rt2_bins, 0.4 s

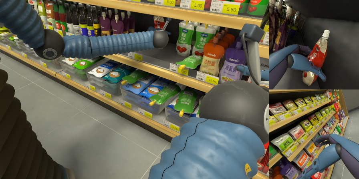R 797 -17 657, 45 86 -26, 89 -46 0, 116, tips 15 -27 139, 23 111 142, 6 111 142, -11 111 137. L 770 761 482, 67 68 -29, 71 -71 -4, 67, tips 15 0 143, 23 -81 142, 6 -82 142, -10 -82 137. Camera 468 -317 866, 10 81 -58, 99 -13 -2

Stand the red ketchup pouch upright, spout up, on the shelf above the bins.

0 128 128 128 128 128 128 0 128 128 128 128 128 128 128 128 128 128 128 128 130 129 128 128 128 128 107 128 128 128 128 127 128 128 127 128 128 127 128
